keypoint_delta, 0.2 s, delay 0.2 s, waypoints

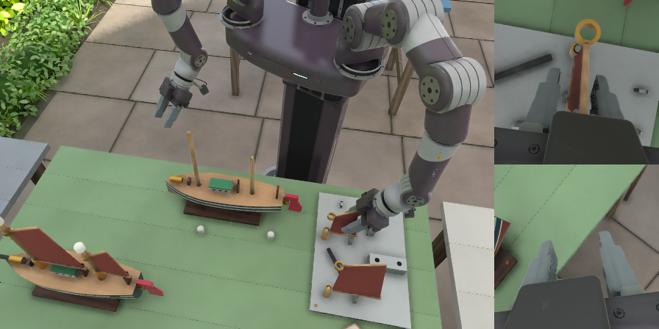R -264 856 848, -49 79 -38, -61 0 79, 47. L 276 925 518, -49 87 10, 19 0 98, 35. Base. Camera 1028, 0 79 61, 100 0 0

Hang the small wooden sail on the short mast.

R500500500500500501500500501 L501499500493500465506500534 B500501500
